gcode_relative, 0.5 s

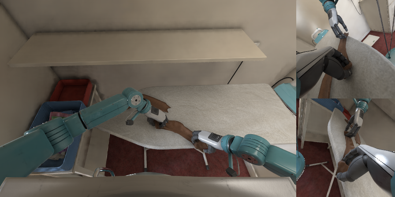R 273 -236 896, 0 0 -100, 74 67 0, 44, tips 15 17 124, 21 77 126, 4 75 125. L 376 -40 895, 0 0 -100, 10 99 0, 20, tips 15 -33 123, 21 -68 125, 4 -69 125. Base. Head 0 54. Camera 100 0 1503, 58 0 -81, 0 -100 0

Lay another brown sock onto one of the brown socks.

T1 G91 G1 X2.1 Y0.9 Z35.7 A0.0 B-0.1 C0.5 S43.4
T1 M100 (index) -1.1 0.3 0.0
T1 M100 (middle) 0.2 0.9 0.1
T2 G91 G1 X0.7 Y3.5 Z36.3 A0.0 B-0.1 C0.5 S28.1
T2 M100 (thumb) -0.2 10.2 1.1
T2 M100 (index) 0.0 -1.5 1.0
T2 M100 (middle) 0.0 -2.1 1.0
